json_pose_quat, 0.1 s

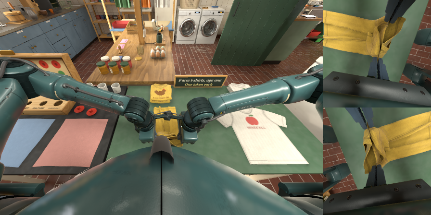R 314 -82 102, 8 13 -99, 100 -2 7, 3. L 319 32 101, 9 -18 -98, -100 -1 -9, 4. Base. Head 0 50. Camera 106 0 549, 64 0 -77, 0 -100 0
{"right": {"position": [0.314, -0.082, 0.102], "rotation": [0.019, -0.709, -0.701, -0.072], "gripper": 0.003}, "left": {"position": [0.319, 0.032, 0.101], "rotation": [0.035, 0.705, -0.702, 0.096], "gripper": 0.004}, "base": [0.000, 0.000, 0.000], "head": [-0.001, 0.872]}

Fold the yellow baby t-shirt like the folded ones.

{"right": {"position": [0.341, -0.080, 0.129], "rotation": [0.021, -0.706, -0.704, -0.069], "gripper": 0.004}, "left": {"position": [0.345, 0.034, 0.129], "rotation": [0.039, 0.705, -0.702, 0.091], "gripper": 0.006}}
